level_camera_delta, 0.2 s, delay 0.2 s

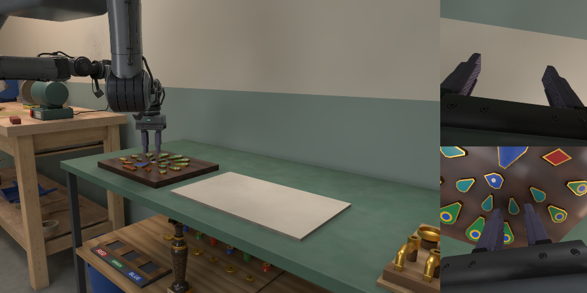R -236 264 1148, 0 100 -1, -100 0 9, 33. L -371 18 1392, 63 17 76, -77 -4 64, 94. Base. Camera 323, 0 21 98, 100 -1 0

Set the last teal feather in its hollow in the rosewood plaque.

R505440442500529500500 L500500500 B500500500
